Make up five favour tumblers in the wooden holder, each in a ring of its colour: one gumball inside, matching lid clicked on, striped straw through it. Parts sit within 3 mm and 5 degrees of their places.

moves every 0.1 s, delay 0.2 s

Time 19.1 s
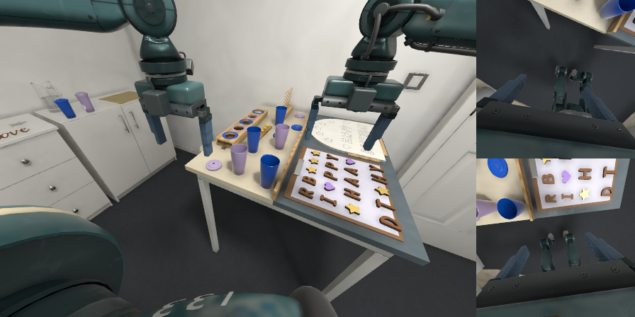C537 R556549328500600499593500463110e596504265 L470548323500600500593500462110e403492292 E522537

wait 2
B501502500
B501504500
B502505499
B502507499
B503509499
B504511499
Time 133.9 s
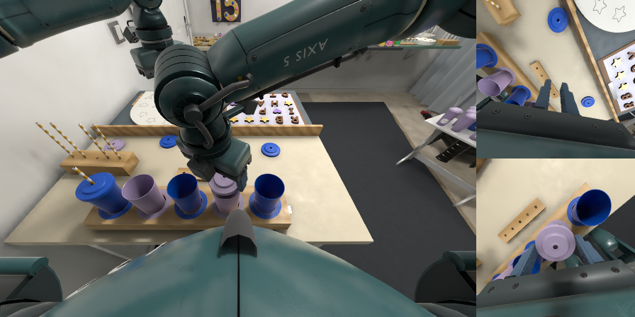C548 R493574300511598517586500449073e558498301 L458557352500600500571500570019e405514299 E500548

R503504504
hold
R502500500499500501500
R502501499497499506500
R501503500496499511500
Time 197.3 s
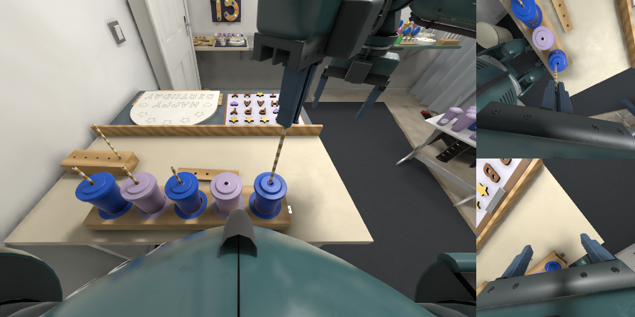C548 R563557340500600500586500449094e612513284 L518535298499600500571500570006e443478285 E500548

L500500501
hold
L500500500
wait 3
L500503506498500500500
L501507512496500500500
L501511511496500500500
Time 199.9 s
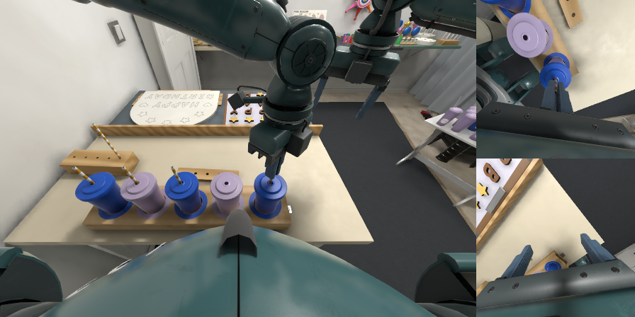C548 R563557340500600500586500449094e612513284 L518570301500600494572504570006e447490297 E500548

hold
L499491500
L498476501
L488470505
L472475510500502500500e471491492
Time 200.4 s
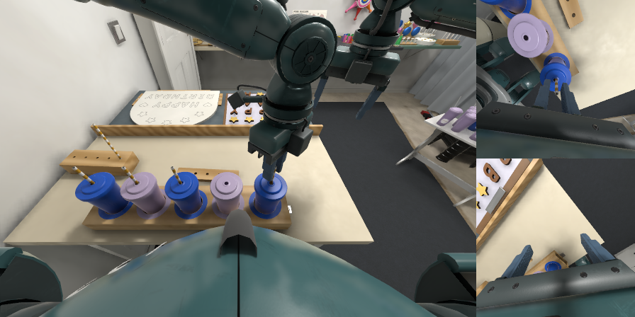C548 R563557340500600500586500449094e612513284 L517568301500600494572504570022e446490296 E500548

L458485515501503500500
L452494517501503500500
L450500518501503501500
L450502518501503501500e457508492
L450501518500503500500e458509489
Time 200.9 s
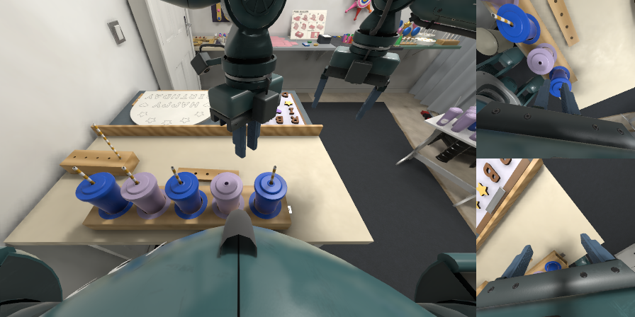C548 R563557340500600500586500449094e612513284 L501558307500600495574503567022e429487293 E500548

L450500518501504500500
L450500518501504501500
L450501518501503501500
L450501518501503500500e467514484
L450501518501503500500e470513483
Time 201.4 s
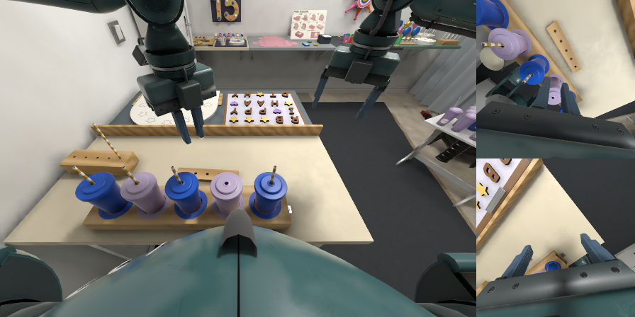C548 R563557340499600500586500449094e612513284 L473558317500600496578502562022e405494287 E500548

L450500518501503501500e473514484
L450500518501503501500e476515485
L450501518501503500500e479515485
L450501518501503500500
L450500518501503501500
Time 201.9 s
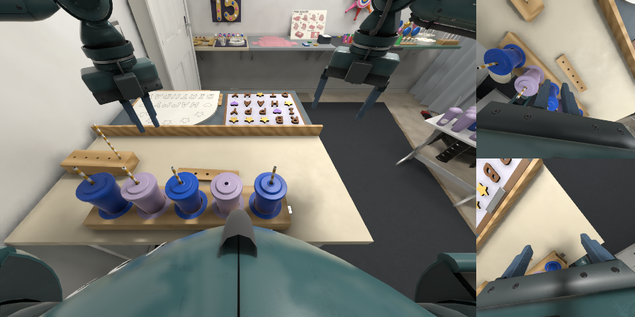C548 R563557340499600500586500449094e612513284 L445558327500600498582501558022e388502278 E500548

L451500518501503501500
L451501518501503500500
L450501518501503500500e493507494
L454500517501503501500
L464500514501503501500
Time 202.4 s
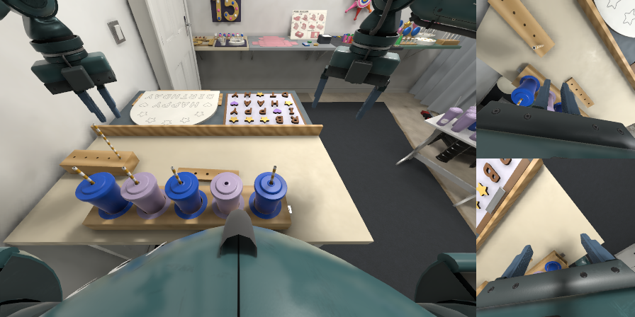C548 R563557340499600500586500449094e612513284 L417559337501600499585500553022e380510272 E500548

L476501509
L490500504
hold
L501499500
hold
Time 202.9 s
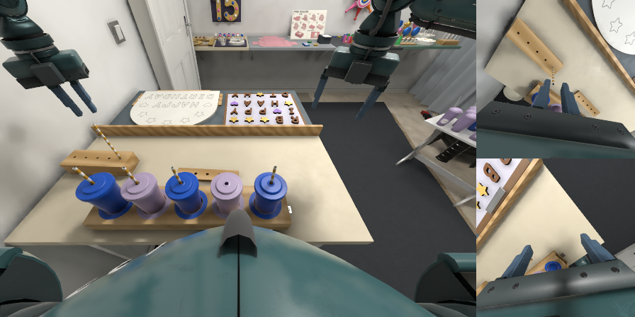C548 R563557340500600500586500449094e612513284 L401559343500600499587500549022e379513271 E500548

L500500500
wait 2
L501513495501500500495
L502526490
L502530492
L501526497
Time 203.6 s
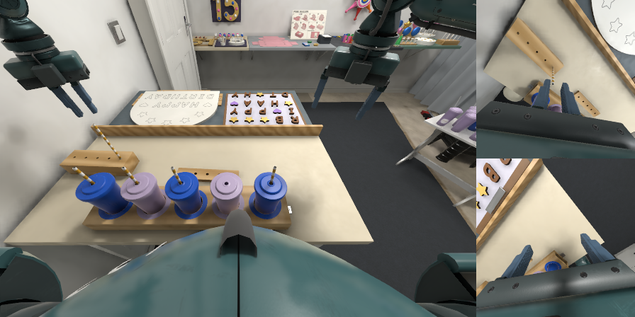C548 R563557340499600500586500449094e612513284 L401561342500600500587500549022e377514271 E500548

L501516499
hold
hold
hold
hold
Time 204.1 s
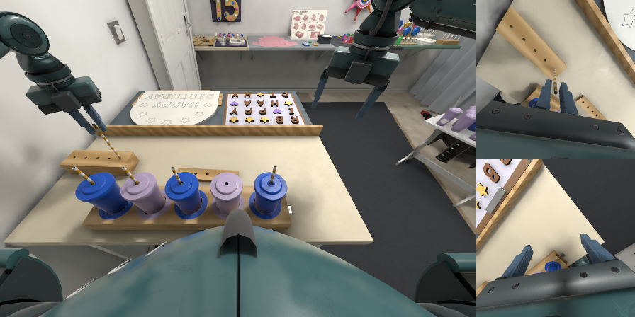C548 R563557340500600500586500449094e612513284 L402572340500600500587500549017e375518269 E500548

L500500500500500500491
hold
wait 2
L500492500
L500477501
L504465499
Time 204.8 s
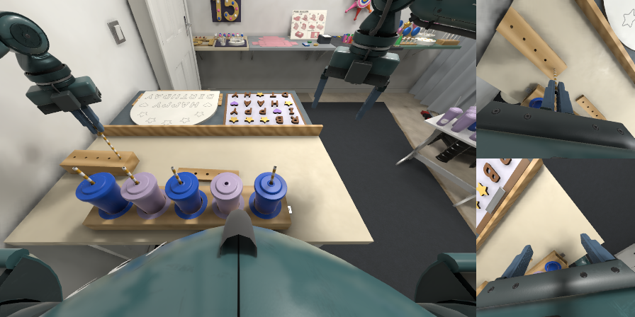C548 R563557340500600500586500449094e612513284 L402572340500600500587500549006e375518269 E500548

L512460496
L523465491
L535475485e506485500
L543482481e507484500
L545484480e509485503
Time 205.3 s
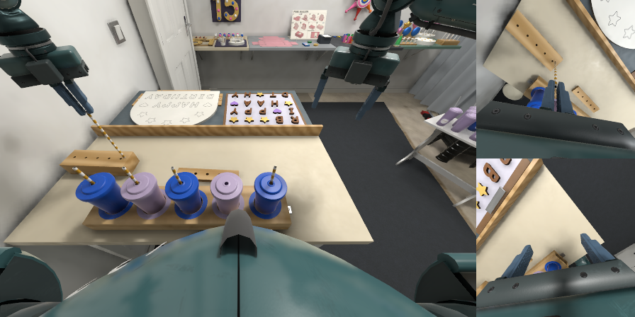C548 R563557340500600500586500449094e612513284 L407555338500600501587500549006e377513269 E500548

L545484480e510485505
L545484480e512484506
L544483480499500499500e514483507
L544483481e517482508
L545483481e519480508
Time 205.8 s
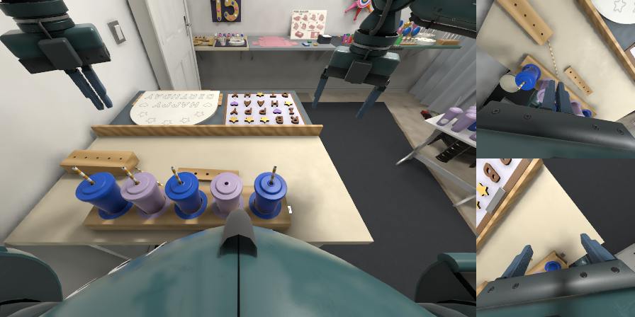C548 R563557340500600500586500449094e612513284 L431545327499600501587500549005e382504271 E500548

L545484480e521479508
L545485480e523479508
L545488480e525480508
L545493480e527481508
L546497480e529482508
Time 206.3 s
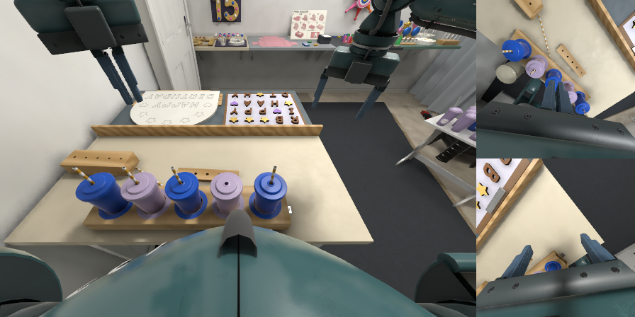C548 R563557340500600500586500449094e612513284 L456536316500600500587500550005e394493275 E500548

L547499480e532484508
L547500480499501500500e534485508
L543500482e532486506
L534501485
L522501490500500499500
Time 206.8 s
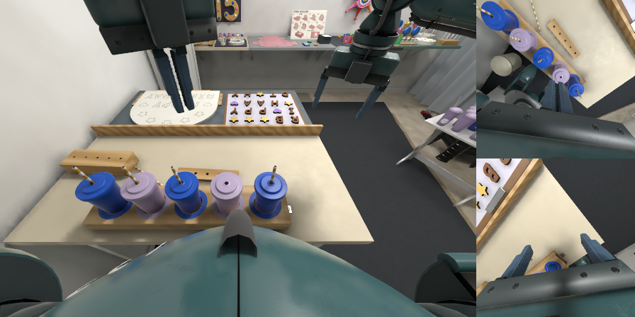C548 R563557340500600500586500449094e612513284 L482534305499600500587501549005e411482280 E500548

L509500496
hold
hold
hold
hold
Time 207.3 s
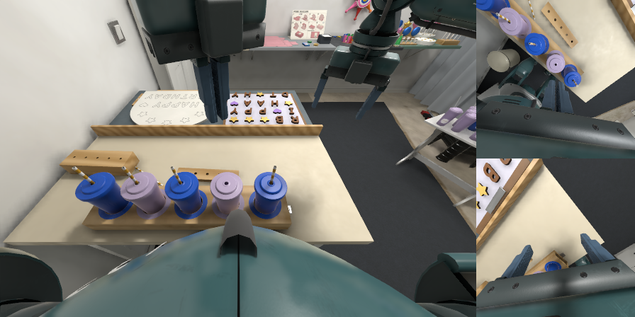C548 R563557340500600500586500449094e612513284 L492534300500600500587500549005e419479281 E500548

L488510506500498500517
L476519512500495500500
L467525516500494500500
L462529517500494500500e470516498
L461530518500493500500e469517496
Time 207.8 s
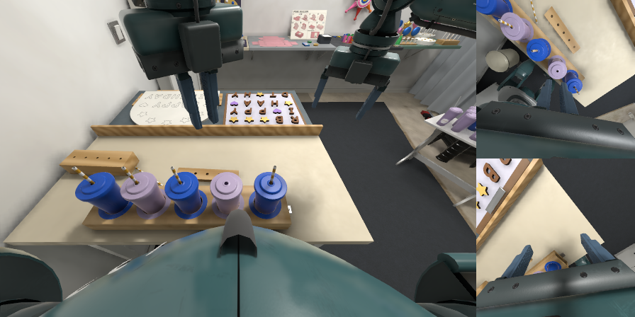C548 R563557340500600500586500449094e612513284 L485540304500600500585500553021e415482281 E500548

L461530518500493500500e471519496
L461530519500493500500
L461530519500493500500
L461530518500493501500
L461530518501493501500
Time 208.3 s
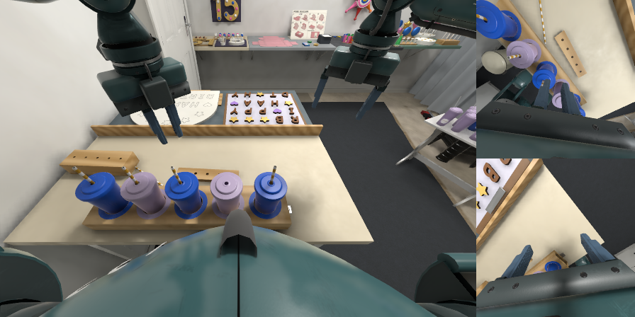C548 R563557340499600500586500449094e612513284 L463556314501600500577500564022e398492280 E500548

L461530519501493500500e480519492
L461530519500493500500e480524494
L461529519500493500500e480529495
L461530518500493501500e482531495
L461530518501493501500e484529494
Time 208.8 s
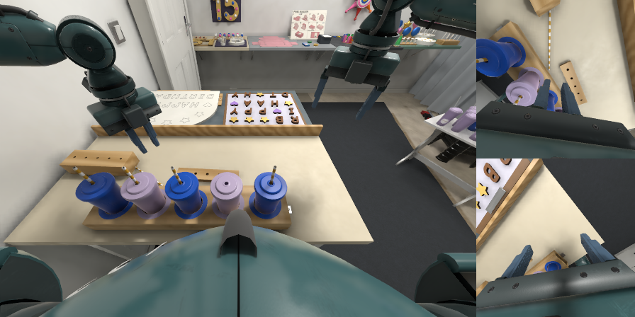C548 R563557340499600500586501449094e612513284 L442574324501600500568500573022e385505277 E500548

L461530519501493500500e487525494
L462531518500493500500e490524496
L465532516500493501500e493521498
L475531512
L487527507501498500500
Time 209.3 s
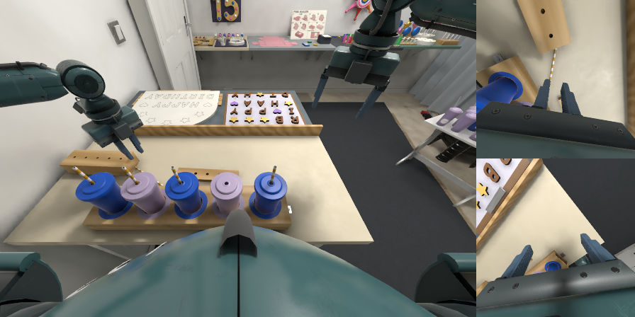C548 R563557340500600500586500449094e612513284 L420591334500600499557500582022e377521274 E500548

L495516502
L498505501
hold
L501500500
hold
hold
